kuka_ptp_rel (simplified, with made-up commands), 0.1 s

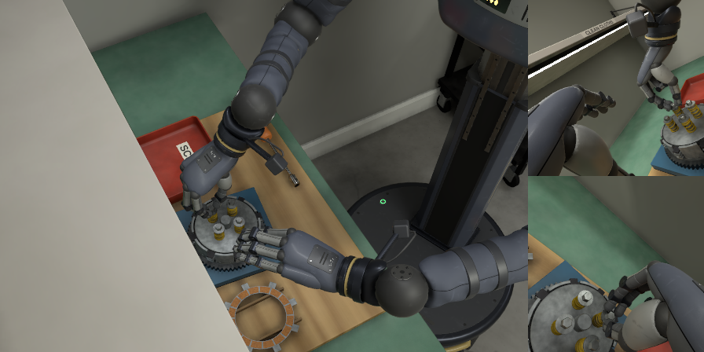R joints 20 25 -21 100 7 -82 42, 571 -266 115, 0 1 -100, 94 -34 0, 8, tips 14 34 124, 23 57 124, 7 58 125, -10 40 62, -21 39 56. L joints 45 10 -46 63 104 -45 -72, 610 -92 185, 15 -60 -78, -19 76 -62, 96, tips 15 12 123, 21 -106 124, 4 -106 125, -13 -107 122, -28 -104 102. Torso joints 860. Base. Camera 999 203 1117, -44 -36 -82, -63 78 0

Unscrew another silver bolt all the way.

R: PTP_REL {A1 1.78, A2 -4.11, A3 0.48, A4 -3.18, A5 -6.90, A6 -6.02, A7 8.09}
R: GRIP(0.0)
L: PTP_REL {A1 0.03, A2 -0.05, A3 -0.08, A4 0.04, A5 -0.10, A6 0.09, A7 0.11}
